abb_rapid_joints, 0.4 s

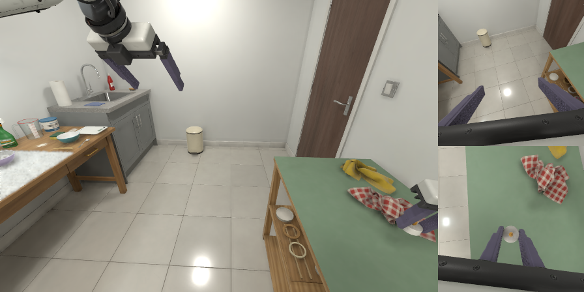R joints 80 80 -74 100 -102 79 35, 496 -482 990, 33 -8 -94, -25 -97 0, 36. L joints 129 32 -104 68 -83 69 29, 678 202 1305, 70 -11 -71, -16 -99 0, 128. Torso joints 387. Base. Head 3 28. Camera 159 4 1385, 88 4 -46, 4 -100 0
T_ROB_R: MoveAbsJ [79.7,79.7,-74.4,99.9,-102.2,79.0,35.0], vmax, fine, tool0;
T_ROB_R: g_MoveTo 35.8;
T_ROB_L: MoveAbsJ [129.1,31.7,-103.9,68.3,-82.6,68.8,28.7], vmax, fine, tool0;
T_ROB_L: g_MoveTo 128.0;
Set_torso [387.1];
Set_base [0.0,0.0,0.0];
Set_head [2.6,27.8];

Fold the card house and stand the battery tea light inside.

T_ROB_R: MoveAbsJ [79.6,79.4,-74.4,99.8,-102.5,79.1,35.7], vmax, fine, tool0;
T_ROB_R: g_MoveTo 27.9;
T_ROB_L: MoveAbsJ [128.9,31.6,-103.9,68.0,-82.5,68.8,28.5], vmax, fine, tool0;
Set_base [71.6,0.0,-0.1];
